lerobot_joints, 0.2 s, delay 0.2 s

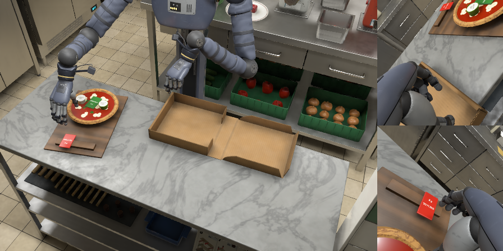R joints 34 34 -17 89 31 -78 17, 629 -339 104, -1 0 -100, 100 -6 -1, 88, tips 15 -5 125, 21 97 125, 4 98 125, -13 97 122, -27 95 107. L joints 22 18 -41 132 20 -98 22, 404 33 118, 0 0 -100, -84 55 0, 29, tips 15 -16 124, 15 -78 125, 6 -43 74, -10 -40 66, -21 -39 60. Torso joints 768. Base. Camera 1566 334 1149, -68 -14 -72, -21 98 1
{"right_j1.pos": 34.1, "right_j2.pos": 34.5, "right_j3.pos": -16.6, "right_j4.pos": 89.2, "right_j5.pos": 30.9, "right_j6.pos": -78.1, "right_j7.pos": 16.6, "right_grip.pos": 91, "right_thumb_x.pos": 14.9, "right_thumb_y.pos": -5.0, "right_thumb_z.pos": 124.6, "right_index_x.pos": 20.9, "right_index_y.pos": 97.3, "right_index_z.pos": 125.2, "right_middle_x.pos": 4.0, "right_middle_y.pos": 98.0, "right_middle_z.pos": 125.3, "right_ring_x.pos": -12.7, "right_ring_y.pos": 96.5, "right_ring_z.pos": 121.6, "right_little_x.pos": -27.4, "right_little_y.pos": 95.3, "right_little_z.pos": 106.8, "left_j1.pos": 22.1, "left_j2.pos": 18.2, "left_j3.pos": -41.1, "left_j4.pos": 132.1, "left_j5.pos": 20.2, "left_j6.pos": -97.6, "left_j7.pos": 22.3, "left_grip.pos": 30, "left_thumb_x.pos": 14.6, "left_thumb_y.pos": -16.4, "left_thumb_z.pos": 124.5, "left_index_x.pos": 15.3, "left_index_y.pos": -77.6, "left_index_z.pos": 125.1, "left_middle_x.pos": 6.2, "left_middle_y.pos": -43.3, "left_middle_z.pos": 74.5, "left_ring_x.pos": -9.8, "left_ring_y.pos": -40.0, "left_ring_z.pos": 66.1, "left_little_x.pos": -21.1, "left_little_y.pos": -38.6, "left_little_z.pos": 59.6, "t1.pos": 768.3, "forward.pos": 0.0, "left.pos": 0.0, "turn_left.pos": 0.0}

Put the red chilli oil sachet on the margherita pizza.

{"right_j1.pos": 44.9, "right_j2.pos": 26.6, "right_j3.pos": -21.5, "right_j4.pos": 65.4, "right_j5.pos": 30.9, "right_j6.pos": -66.2, "right_j7.pos": 5.8, "right_grip.pos": 92, "right_thumb_x.pos": 15.0, "right_thumb_y.pos": -5.1, "right_thumb_z.pos": 124.7, "right_index_x.pos": 20.8, "right_index_y.pos": 98.0, "right_index_z.pos": 125.7, "right_middle_x.pos": 4.0, "right_middle_y.pos": 98.7, "right_middle_z.pos": 125.2, "right_ring_x.pos": -12.7, "right_ring_y.pos": 98.8, "right_ring_z.pos": 121.3, "right_little_x.pos": -27.6, "right_little_y.pos": 98.3, "right_little_z.pos": 105.4, "left_j1.pos": 22.0, "left_j2.pos": 18.2, "left_j3.pos": -41.1, "left_j4.pos": 132.2, "left_j5.pos": 20.3, "left_j6.pos": -97.7, "left_j7.pos": 22.4, "left_grip.pos": 30, "left_thumb_x.pos": 14.8, "left_thumb_y.pos": -16.1, "left_thumb_z.pos": 124.5, "left_index_x.pos": 15.6, "left_index_y.pos": -77.0, "left_index_z.pos": 125.4, "left_middle_x.pos": 6.2, "left_middle_y.pos": -43.4, "left_middle_z.pos": 74.5, "left_ring_x.pos": -9.9, "left_ring_y.pos": -39.5, "left_ring_z.pos": 66.8, "left_little_x.pos": -20.8, "left_little_y.pos": -39.1, "left_little_z.pos": 59.1, "t1.pos": 768.3, "forward.pos": 0.0, "left.pos": 0.0, "turn_left.pos": 0.0}
